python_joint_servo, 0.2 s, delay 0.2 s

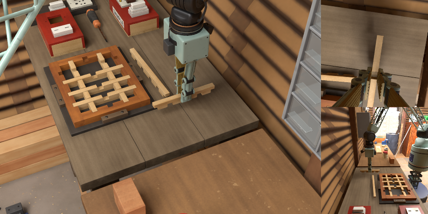R joints -28 49 100 0 30 28, 738 382 59, 1 0 -100, 1 -100 0, 15. Torso joints 161. Camera 282 -473 955, 29 65 -70, 91 -41 -1
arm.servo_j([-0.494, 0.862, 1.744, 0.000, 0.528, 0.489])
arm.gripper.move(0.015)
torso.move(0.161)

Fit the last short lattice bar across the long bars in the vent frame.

arm.servo_j([-0.579, 0.808, 1.754, 0.001, 0.582, 0.572])
arm.gripper.move(0.000)
